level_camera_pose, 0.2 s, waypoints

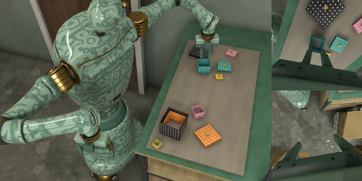R -208 930 532, 0 100 0, 98 0 -21, 110. L 296 1009 1132, 2 100 0, 100 -2 -4, 28. Camera 1121, -5 74 67, 100 7 0
R448732383500600500598500479110 L574752533502600500600498496028

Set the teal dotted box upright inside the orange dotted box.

R448733383
